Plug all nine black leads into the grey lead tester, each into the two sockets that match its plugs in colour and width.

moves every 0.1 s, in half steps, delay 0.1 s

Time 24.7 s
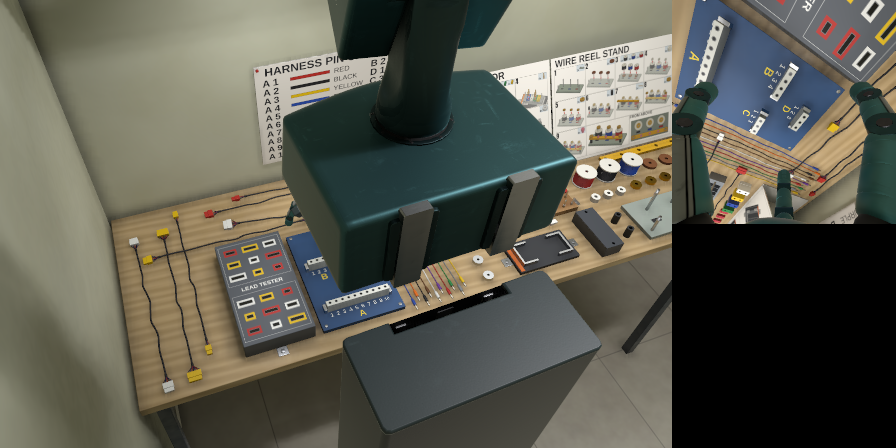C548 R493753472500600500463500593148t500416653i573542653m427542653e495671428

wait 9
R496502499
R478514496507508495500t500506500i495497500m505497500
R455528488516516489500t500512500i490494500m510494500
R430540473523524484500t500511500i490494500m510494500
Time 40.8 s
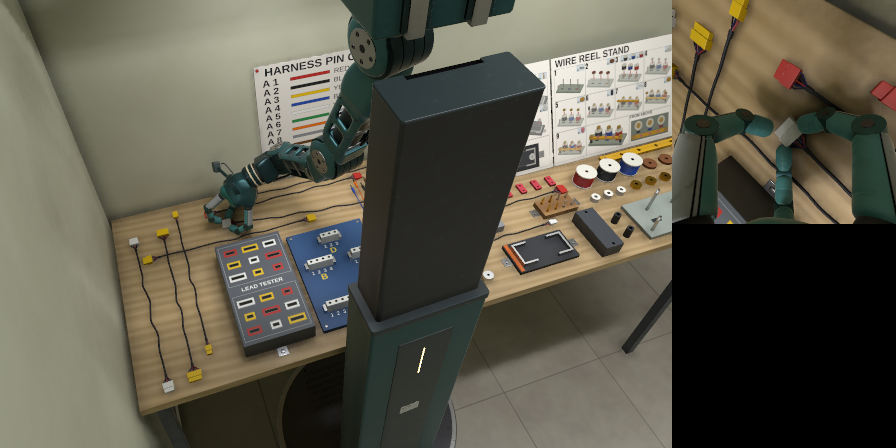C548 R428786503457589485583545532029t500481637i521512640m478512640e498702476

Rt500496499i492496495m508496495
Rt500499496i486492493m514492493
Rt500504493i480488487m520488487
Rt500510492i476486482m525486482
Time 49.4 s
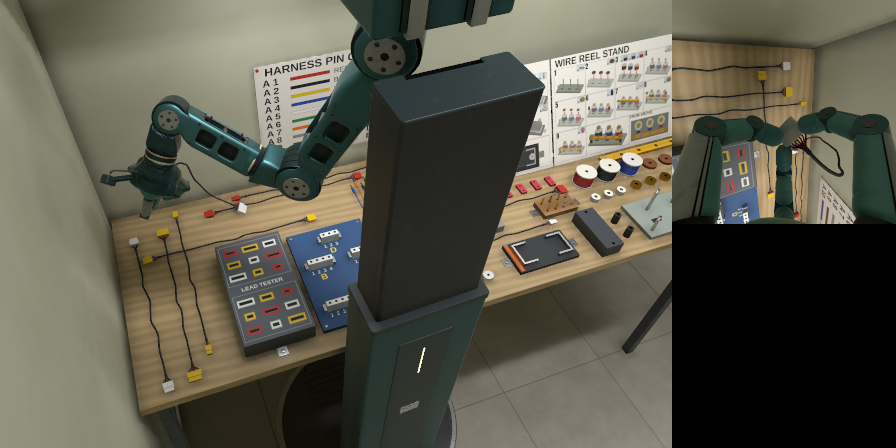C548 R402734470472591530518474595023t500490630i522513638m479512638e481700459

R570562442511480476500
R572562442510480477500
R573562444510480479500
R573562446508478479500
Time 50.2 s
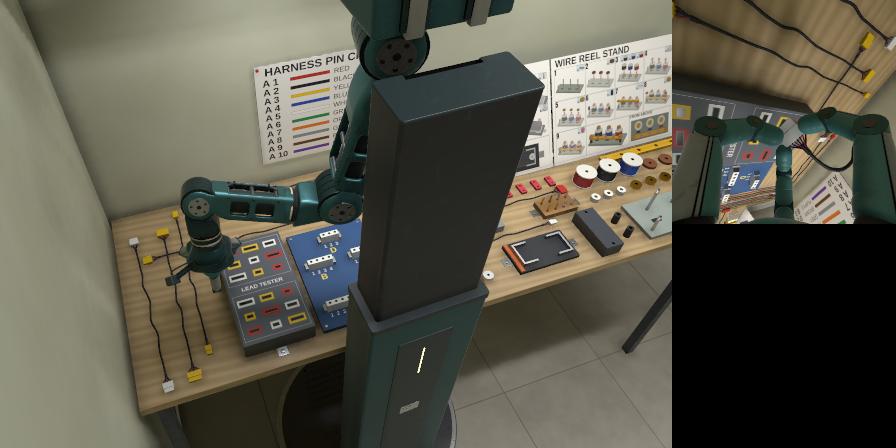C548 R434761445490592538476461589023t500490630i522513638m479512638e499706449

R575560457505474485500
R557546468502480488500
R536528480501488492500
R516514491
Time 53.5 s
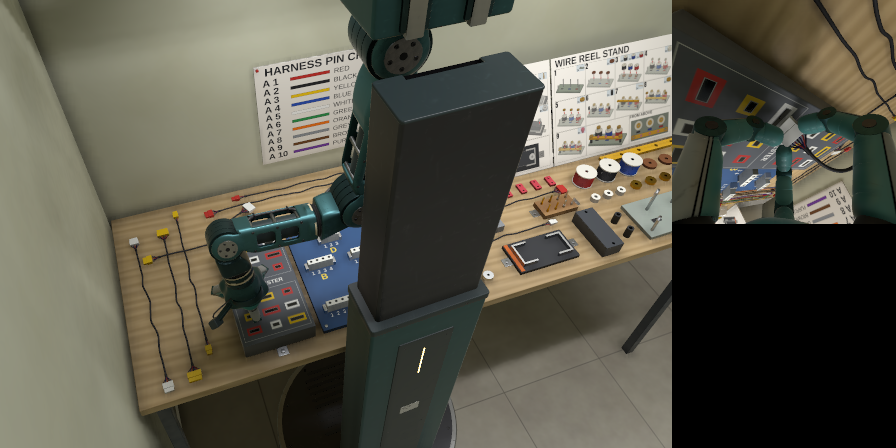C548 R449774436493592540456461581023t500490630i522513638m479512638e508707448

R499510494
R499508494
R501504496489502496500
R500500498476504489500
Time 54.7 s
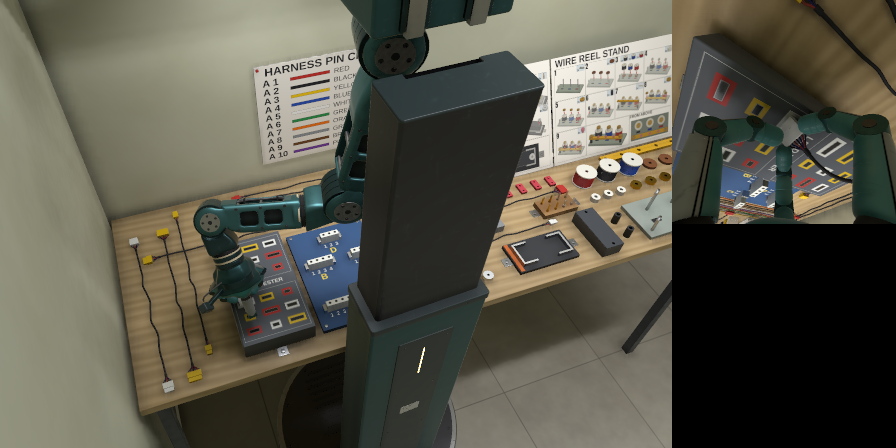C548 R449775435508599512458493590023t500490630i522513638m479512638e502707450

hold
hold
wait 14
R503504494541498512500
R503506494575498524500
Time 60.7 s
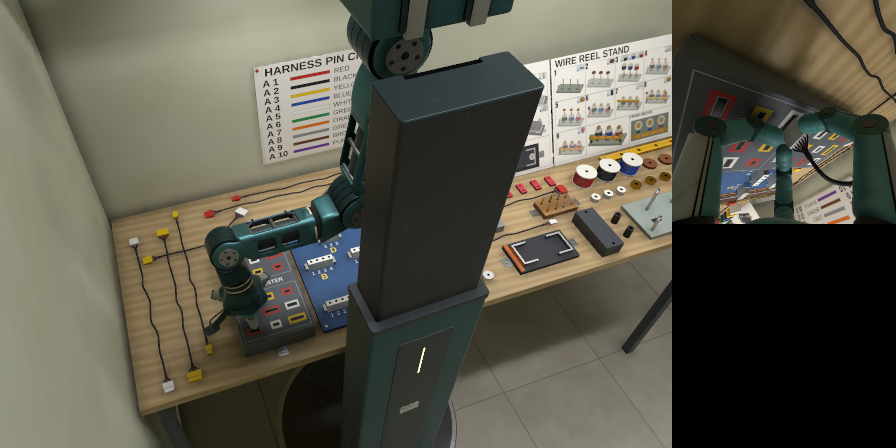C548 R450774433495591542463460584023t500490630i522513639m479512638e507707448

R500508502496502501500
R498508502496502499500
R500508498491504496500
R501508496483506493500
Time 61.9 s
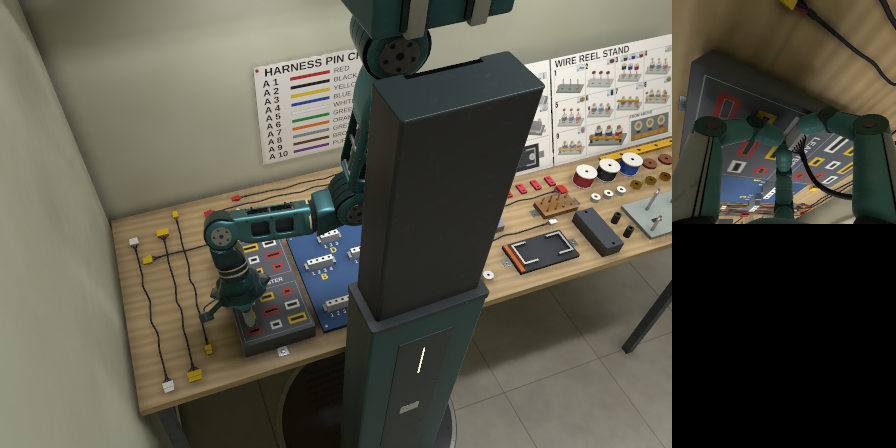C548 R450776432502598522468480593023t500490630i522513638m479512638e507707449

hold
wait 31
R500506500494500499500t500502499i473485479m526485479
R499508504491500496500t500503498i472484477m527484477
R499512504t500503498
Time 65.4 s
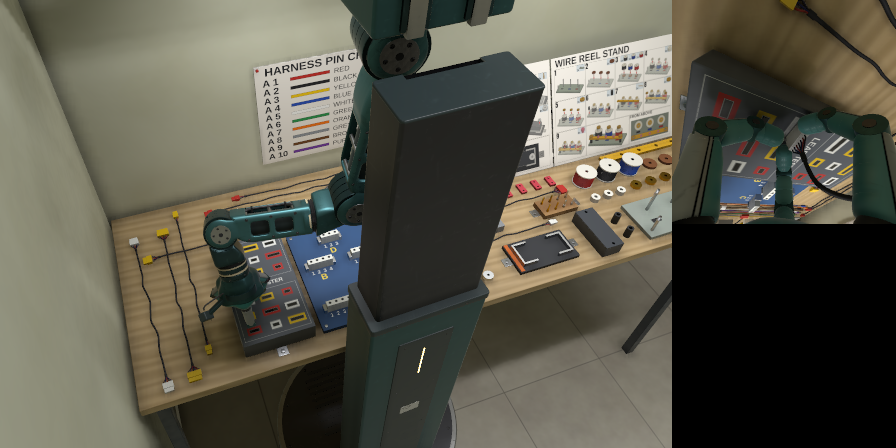C548 R449776432502598519468482593023t500491629i522513638m479512638e507707449

R500514502i472484477m528484476
R500518502
R500520502
R500520502
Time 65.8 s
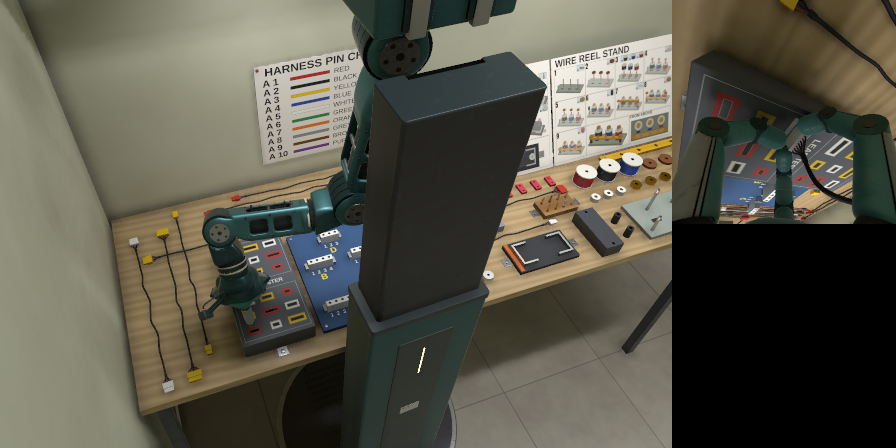C548 R449777432503598518468484593021t500493628i522512637m478513638e506707449

R499518504
R500518502
R500520502i472484479
hold
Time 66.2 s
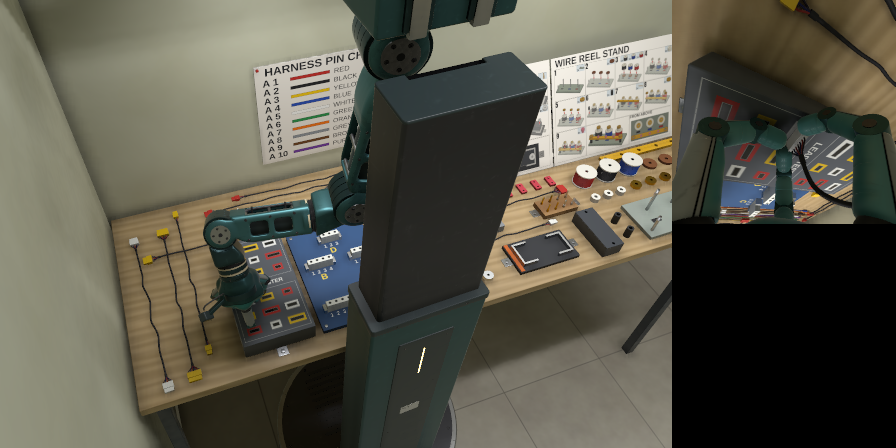C548 R449778432503598518468484593021t500493628i521512636m478513638e506707449

hold
R499514504496498497500t500499501i474485481m528484478
R499514504494498497500t500495503i479488486m523486483
R499514504491500496500t500485507i492496495m510494493
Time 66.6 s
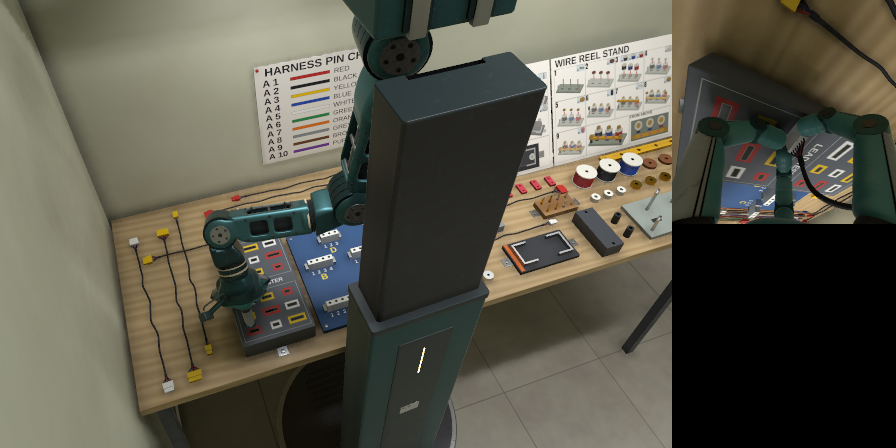C548 R449778432503598517468485593022t500493628i521512636m477513638e506707449

R499514504489500494500t500479508i504502500m498501498
R499512504489500494500t500482506i506504501m496502499
R499508504491500496500t500487504i508504502m495503499
R500508502494500497500t500488505i508505503m496502500
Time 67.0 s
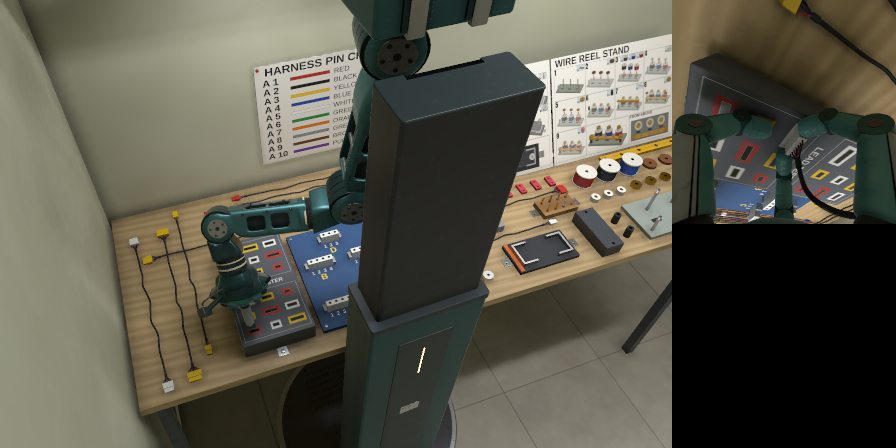C548 R449778432505599510468492594036t500476633i522513634m475515636e505707450

Rt500489505i508504503m499501500
Ri507504504
R502510498500500498500t500491505
Ri506503504
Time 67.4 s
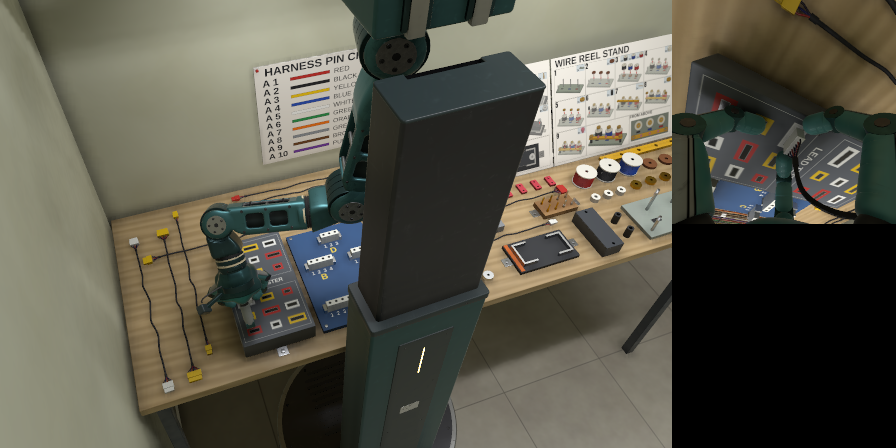C548 R449778432506600507468495595045t500470634i526515634m473516636e504707450

R502506498504500499500t500492505
R503482496514500503500t500492505i506504505
R503458494521498506500t500496504i503502503m501499500
R504456489517498505500t500506498i493496497m505497498
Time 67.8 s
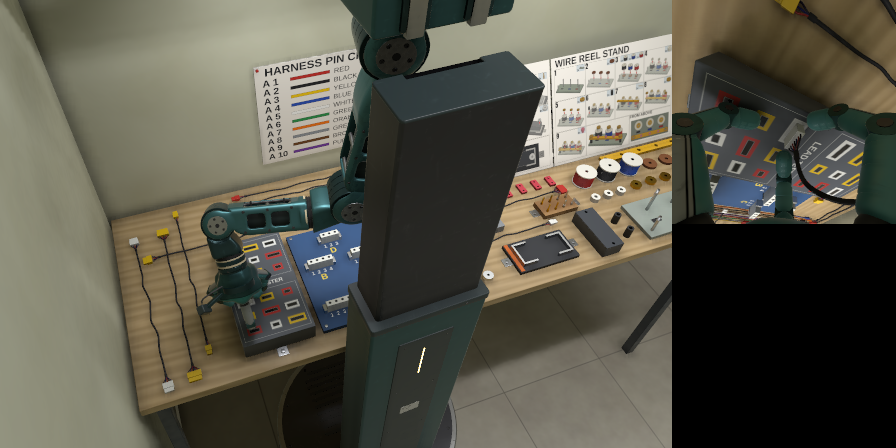C548 R449775432504599513468489594053t500463639i531518639m473516636e505707450

R509470485t500512494i487492492m509495495
R510476479t500503498i499499500m500500501
R509472475t500499500i503502501m496502502
R509470473m495503503
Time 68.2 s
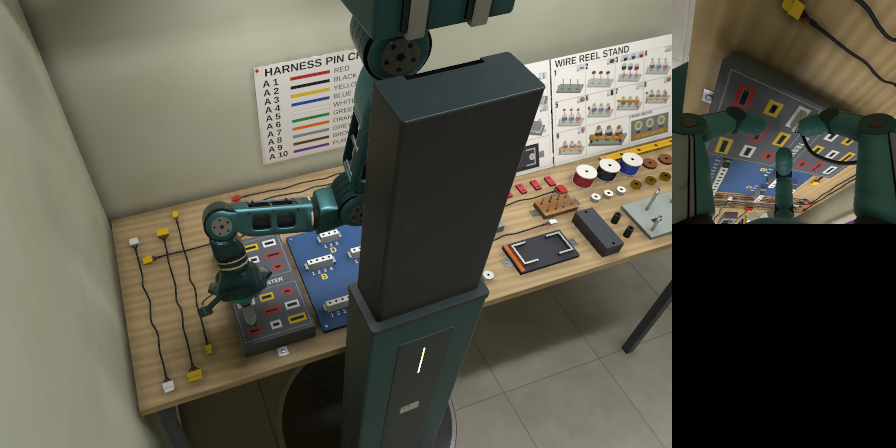C548 R451768428502598518468483593039t500471636i524514635m477513635e508707449

R509474475
R507484485
hold
hold
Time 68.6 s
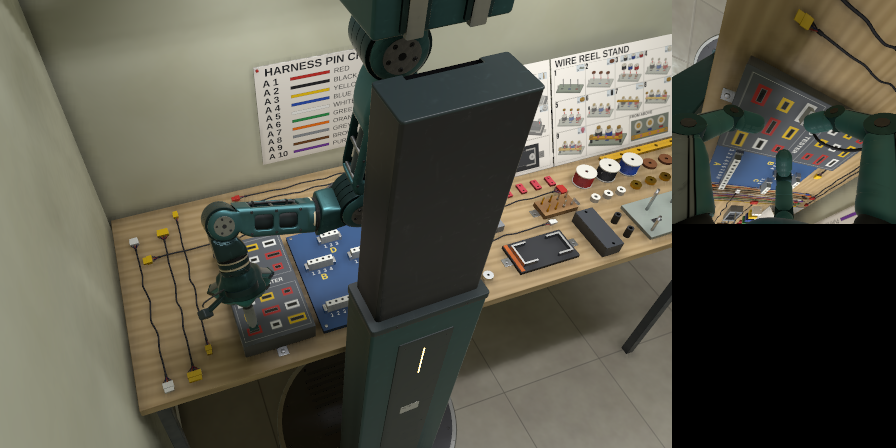C548 R452763424503598518468483593045t500469636i527516636m474515636e508707449

hold
hold
hold
R485482505502496509500t500499501i499499500m501499500
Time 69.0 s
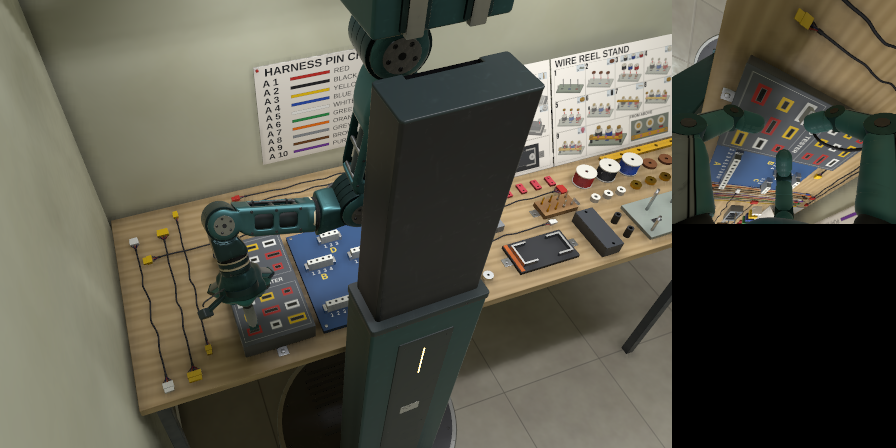C548 R452763424503598518468484593045t500469636i527516636m474515637e508707449

R467464514507492518500t500503499i494497498m506497497
R451448526509486526500t500499500i499499500m502499499
R439438536512482535500t500505498i494496498m506497498
R431438544517480538500t500500501i502501501m497502501
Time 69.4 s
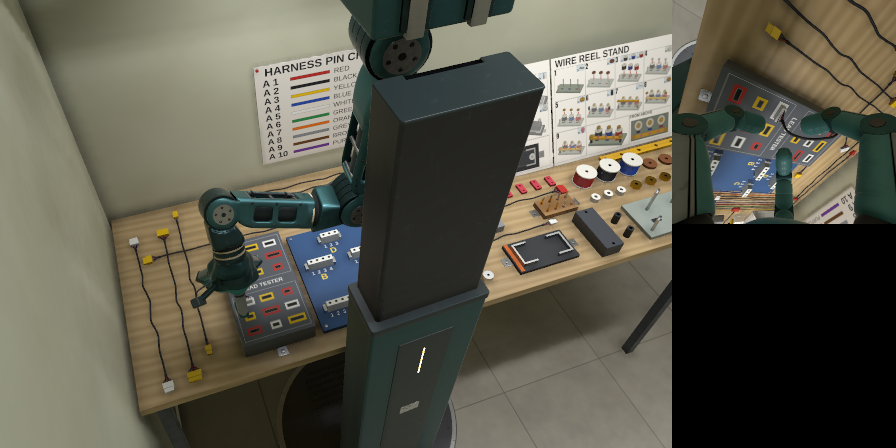C548 R444754429486596523464474589040t500470636i524514635m477513635e508707449

R430444550521478538500t500500501m497502502
R431452556526472535500
R432460561529466530500m498501501
R436472563533462522500
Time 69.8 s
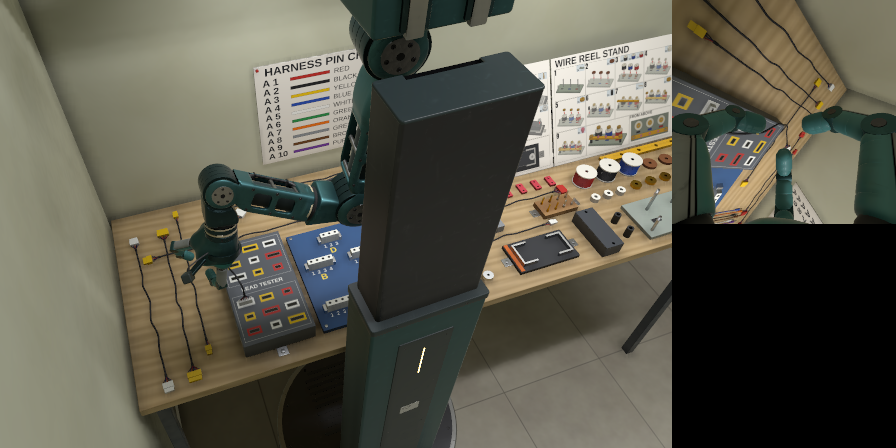C548 R428742440456584532458449575042t500471637i525515636m475515637e507707449

R443482565536460515500
R450490564535458508500
R454494563534458502500
R458496561533458496500
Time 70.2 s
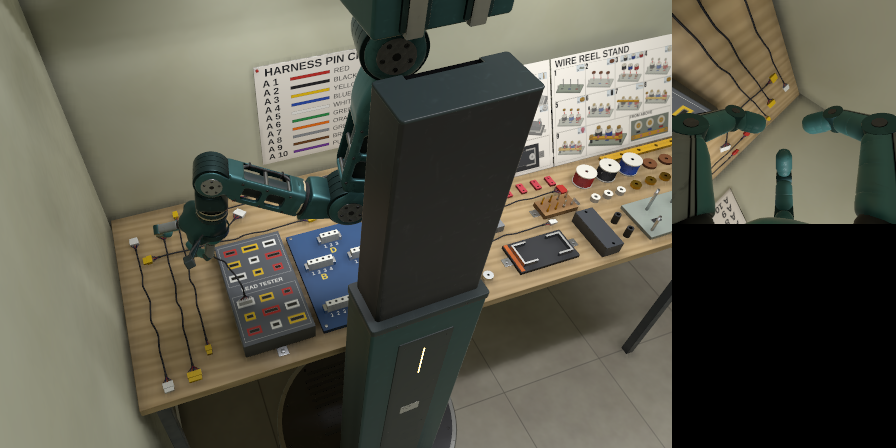C548 R415738455438570535445429545043t500470637i526515636m474515637e504707450

R463498558532456492500
R467498557530456489500
R470500555529458487500
R476498544523466488500
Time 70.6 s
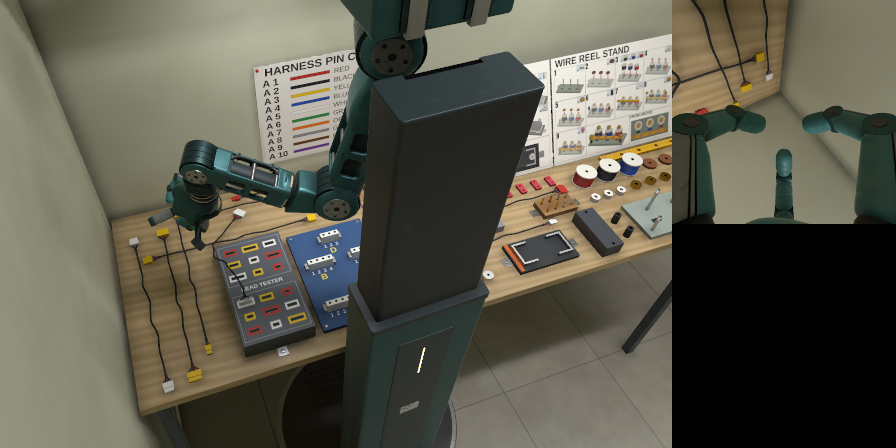C548 R407738468432567529432427507043t500470637i526515636m474515637e498706451

R484498534516474489500
R493500517509486494500
hold
R500500498
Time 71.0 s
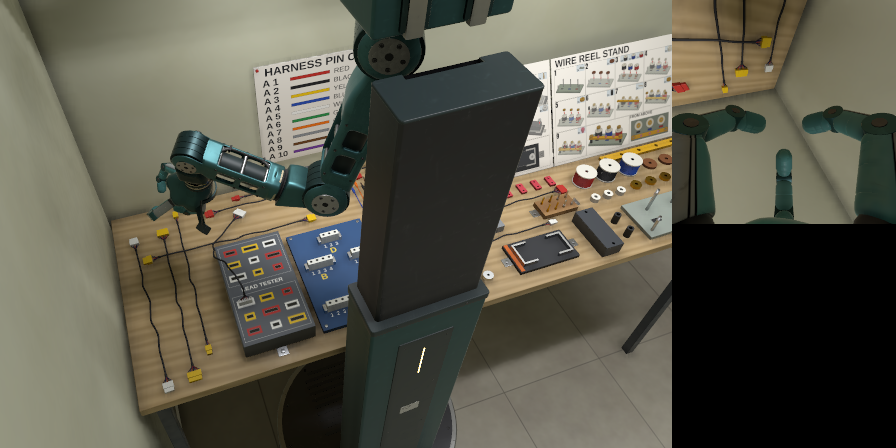C548 R404738474432569525427432489043t500470637i526515636m474515637e493705453

hold
hold
R500510500e500510500
R500526500e500526500
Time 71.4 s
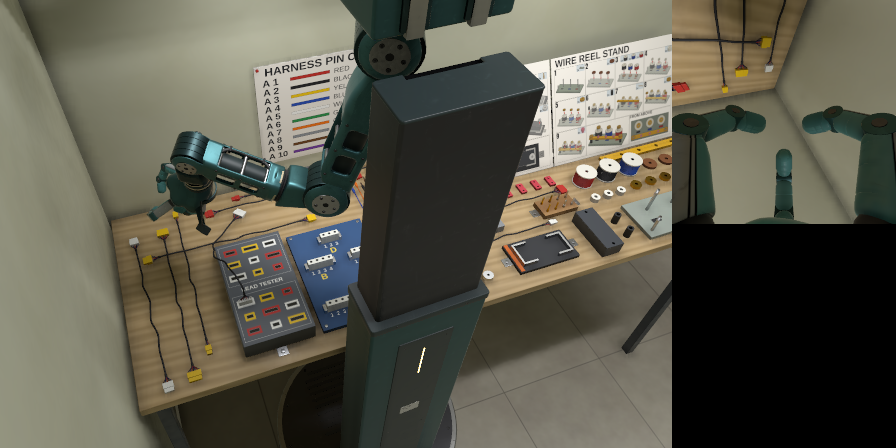C548 R404738473432569525428432489043t500470637i526515636m474515637e494705453

R500542500e502538500
R500548500e502542500
R500548500e502542500
R500542500e500542500
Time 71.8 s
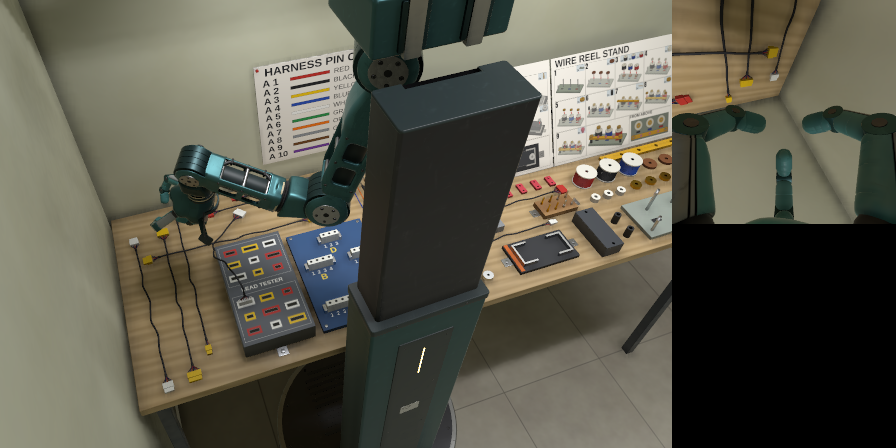C548 R404747473432569525427432489043t500470637i526515636m474515637e494712453

R500528500e498540502
hold
hold
hold
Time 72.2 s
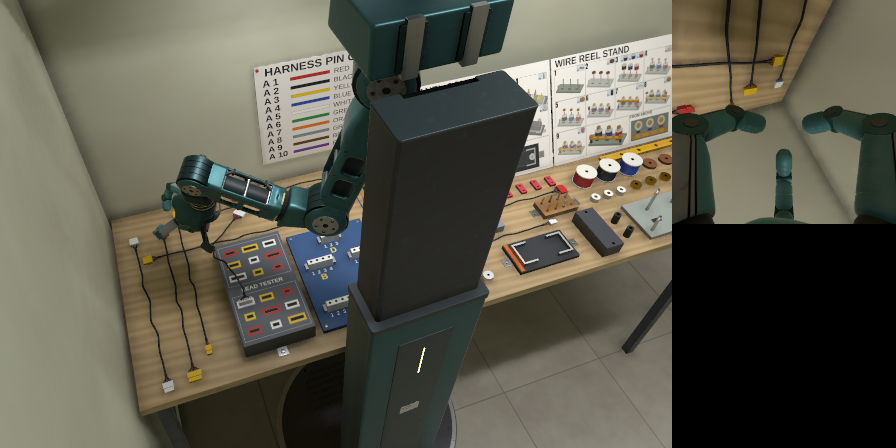C548 R404752473432569525428432489043t500470637i526515636m474515637e493719453

hold
hold
R500504512507490493500
R499506526515480484500
R499508538520472477500
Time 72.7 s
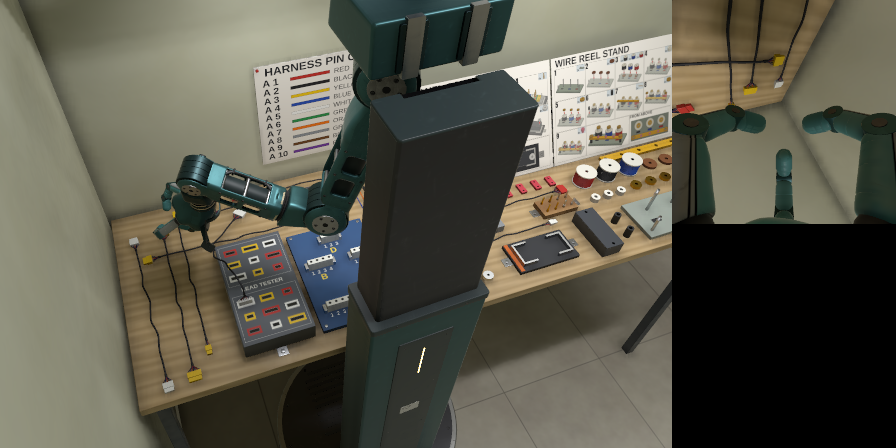C548 R404752474432569524427434485043t500470637i526515636m474515637e493719453

R500510547526468470500
R503510549527466466500
R505510548525466464500
R510508547524468460500
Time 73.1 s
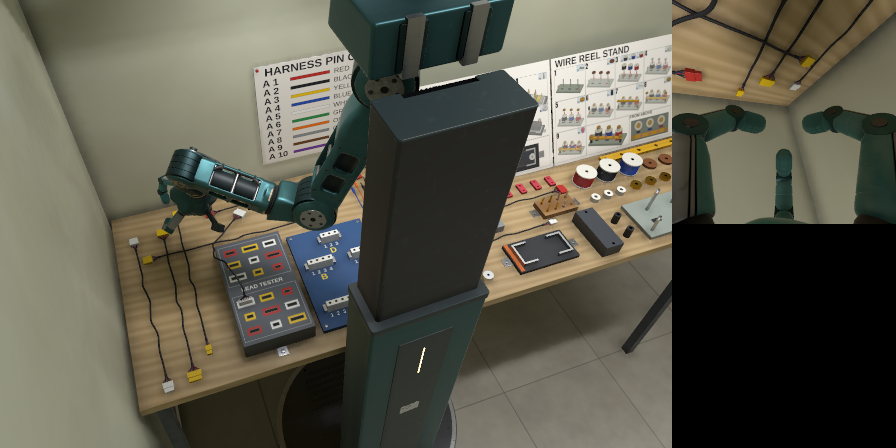C548 R404755484442579522422455457043t500470637i526515636m474515637e487717455

R514508545522472457500
R520510544520476455500
R525512541519478453500
R532516538519480451500
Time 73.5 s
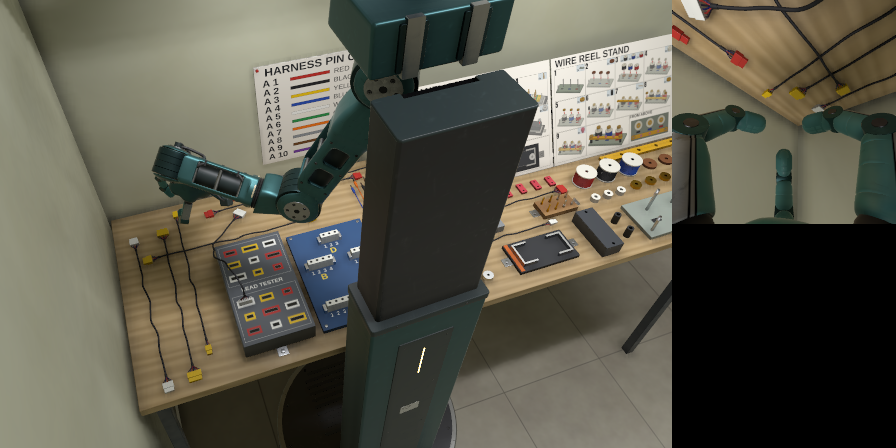C548 R408757494464590525425488435043t500470637i526515636m474515637e480713457

R538520535520482449500
R545530533519482451500
R550542529519482451500
R554556526517478452500
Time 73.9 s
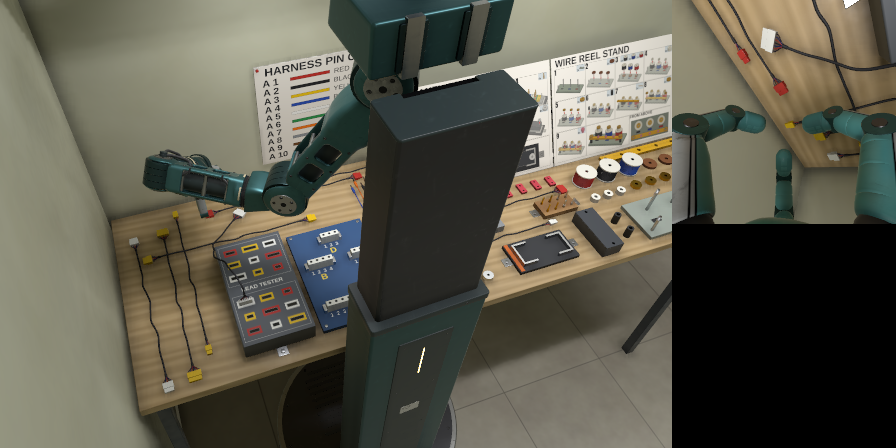C548 R417762502495594535438525426043t500470637i526515636m474515637e474710458

R555562522514476456500
R546554515508480469500
R529536507503488482500
R516518503501494492500
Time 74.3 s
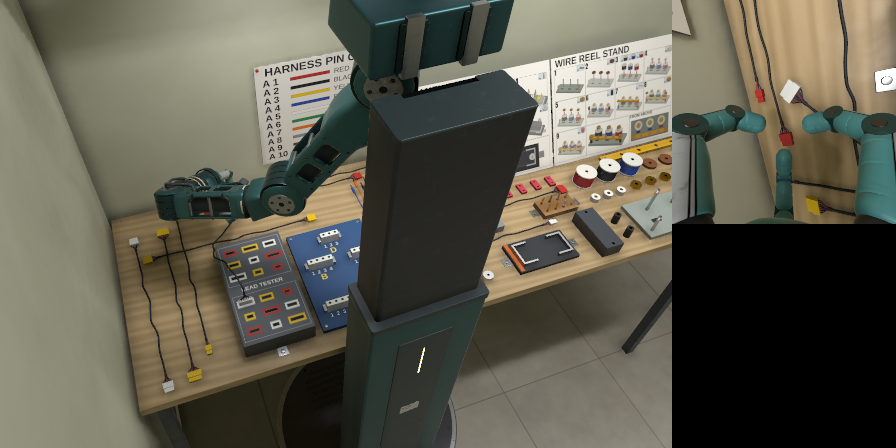C548 R429774507518587545462548421043t500470637i526515636m474515637e473710458

hold
hold
hold
R518522515
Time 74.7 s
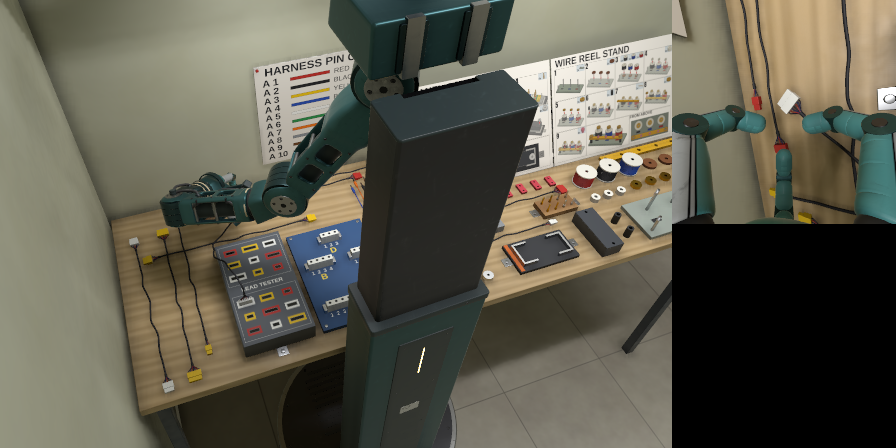C548 R431776508520587546466550420043t500470637i526515636m474515637e474710458

R533544532
R531546532
R520536524
R508524512500498500500
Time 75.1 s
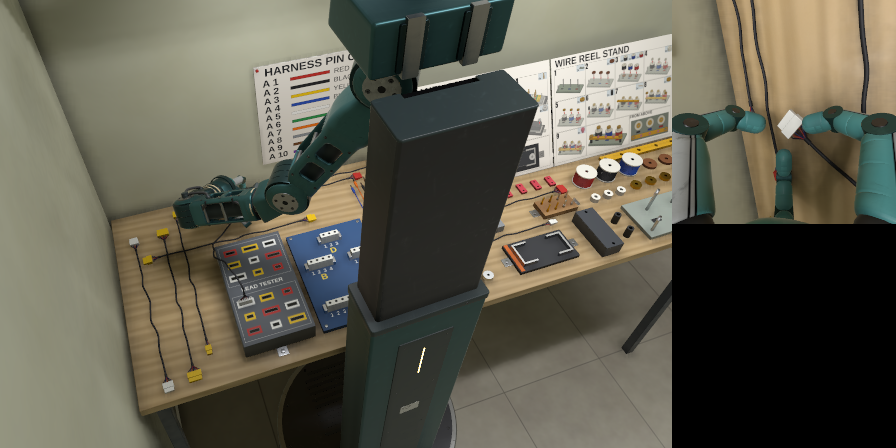C548 R436784513520587546466550420043t500470637i526515636m474515637e475711460

R501514504
R500506500
R500504500
hold
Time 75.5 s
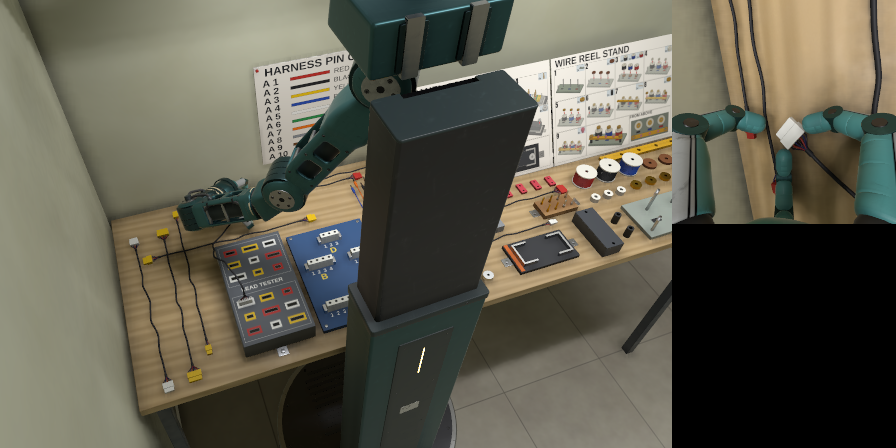C548 R437787514520586546466550420043t500470637i526515636m474515636e474710461

hold
Rt500504500i498499501m502499501
Rt500509500i493496501m507496501
Rt500512499i490494500m510494500
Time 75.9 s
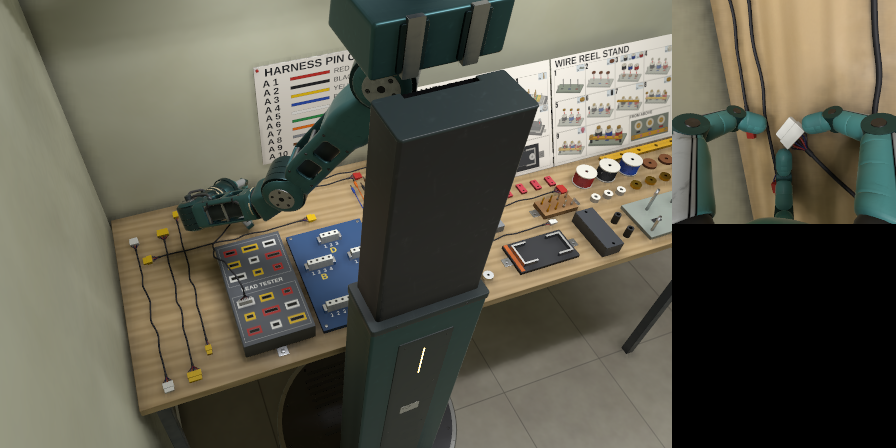C548 R437787514519587546466550420039t500473637i524514636m476514637e474710461

Rt500510500i489494500m511494500
Rt500508500i500500499m500500499
Rt500496499i496497496m505497496
Rt500498497i489494492m511494492
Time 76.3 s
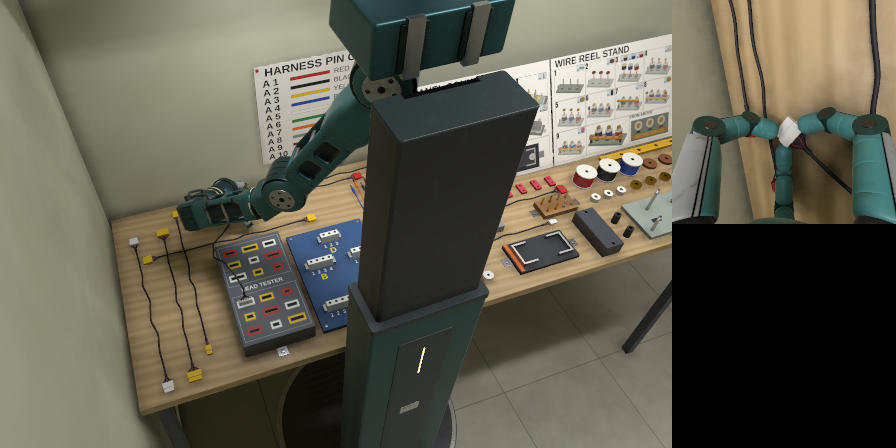C548 R437787514519587546466550420027t500485637i522512638m478512638e474710461

Rt500504494i483490488m518490488
Rt500510492i478487484m522487483
Rt500507495m522487484
Rt500503499
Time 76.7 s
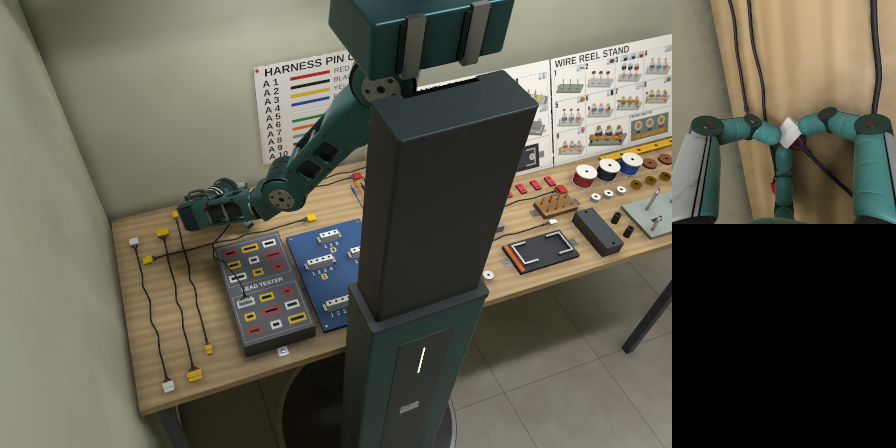C548 R437787514519587546466550420024t500489629i522513637m478512637e474710461

Rt500500501
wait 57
R502496500
R502488500
R500476500
